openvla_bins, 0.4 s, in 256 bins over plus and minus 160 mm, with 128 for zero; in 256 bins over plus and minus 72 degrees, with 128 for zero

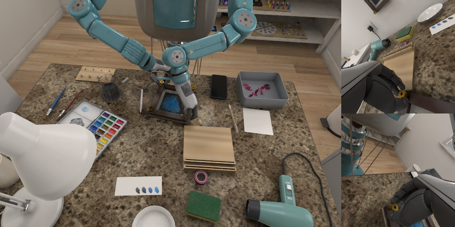R -38 -140 888, 0 61 80, 91 -33 25, 13, tips 15 32 125, 24 60 126, 7 60 125. L 57 4 776, 0 60 80, -56 -66 50, 14, tips 15 -31 124, 24 -62 125, 6 -60 125. Base. Camera 672, 0 -60 -80

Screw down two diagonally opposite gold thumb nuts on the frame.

127 127 128 128 150 157 0 129 133 126 128 126 127 127 126 127 128 128 129 129 149 157 21 128 126 127 128 129 128 128 129 128 128 128 128
